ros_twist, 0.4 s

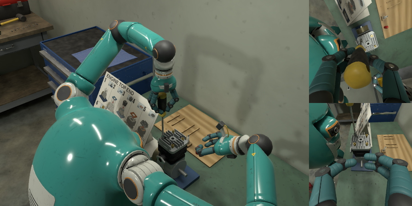R 319 -217 288, -7 83 -56, 100 7 -1, 16, tips 0 -17 129, 12 16 130, -12 16 131. L 279 -52 372, 1 0 -100, 90 -44 1, 15, tips 0 17 145, 12 -20 147, -12 -10 144. Base. Camera -285 -659 1017, 52 61 -60, 76 -65 0

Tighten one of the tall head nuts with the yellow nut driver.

right_twist: {linear: {x: 0.000, y: 0.000, z: 0.000}, angular: {x: 0.00, y: 0.00, z: 0.00}}
right_gripper: {position: 0.016}
right_thumb: {thumb_x: 0.000, thumb_y: 0.000, thumb_z: 0.000}
right_index: {index_x: 0.000, index_y: 0.000, index_z: 0.000}
right_middle: {middle_x: 0.000, middle_y: 0.000, middle_z: 0.000}
left_twist: {linear: {x: 0.004, y: 0.005, z: 0.000}, angular: {x: 0.04, y: 0.00, z: -2.07}}
left_gripper: {position: 0.000}
left_thumb: {thumb_x: 0.000, thumb_y: 0.009, thumb_z: 0.006}
left_index: {index_x: 0.000, index_y: -0.007, index_z: 0.004}
left_middle: {middle_x: 0.000, middle_y: -0.007, middle_z: 0.002}
cmd_vel: {linear: {x: 0.000, y: 0.000}, angular: {z: 0.000}}
